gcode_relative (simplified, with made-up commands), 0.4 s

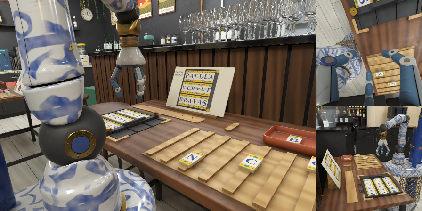R 329 170 169, -1 1 -100, 72 -70 -1, 69, tips 0 -43 147, 37 21 147, -37 21 147. Base. Camera -63 -344 291, 68 69 -25, 70 -71 -4

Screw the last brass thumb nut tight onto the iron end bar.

M2
